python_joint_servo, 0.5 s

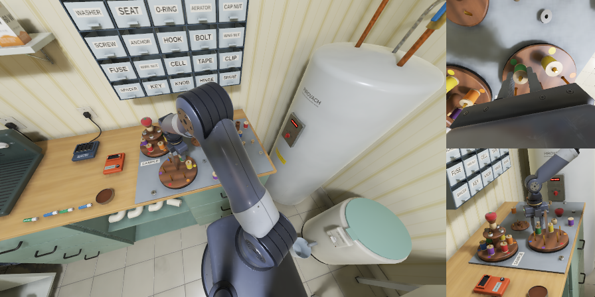R joints -30 47 77 0 56 87, 508 261 71, 1 0 -100, -84 -55 -1, 28. Torso joints 560. Base. Camera 23 146 700, 61 -13 -78, -20 -98 1
arm.servo_j([-0.526, 0.814, 1.337, -0.008, 0.976, 1.522])
arm.gripper.move(0.028)
torso.move(0.560)
base.move(0.000, 0.000, 0.000)

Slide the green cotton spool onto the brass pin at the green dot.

arm.servo_j([-0.527, 0.818, 1.336, -0.009, 0.974, 1.524])
arm.gripper.move(0.042)
